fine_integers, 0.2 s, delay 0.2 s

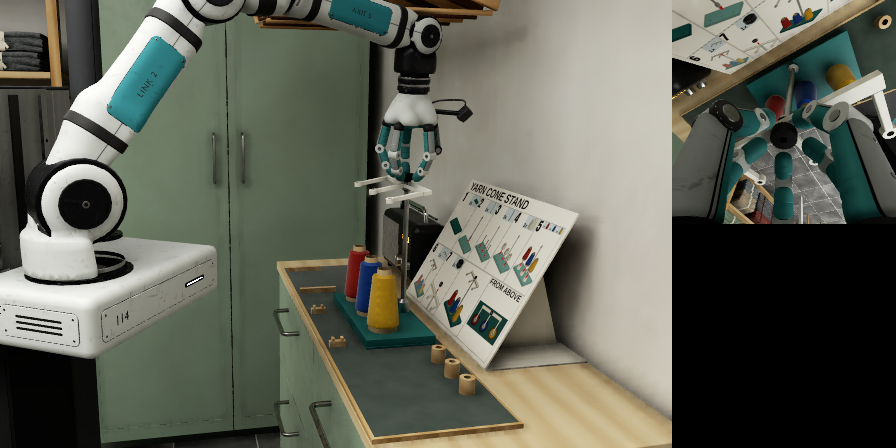R 423 496 308, -6 9 -99, -79 -62 -1, 36, tips 0 -26 147, 24 -8 147, 15 21 146, -16 20 147, -24 -8 146. Base. Camera 691 -740 463, -31 93 -20, 95 32 1
42261,49630,30763,-27732,13487,1384,3566,0,-2587,14698,2434,-786,14691,1525,2097,14633,-1554,2046,14672,-2391,-752,14613,0,0,0

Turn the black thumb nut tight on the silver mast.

42259,49636,30650,-27519,13943,1384,2428,0,-1987,14698,1934,-586,14691,1225,1697,14733,-1154,1646,14672,-1991,-652,14713,-12,14,0
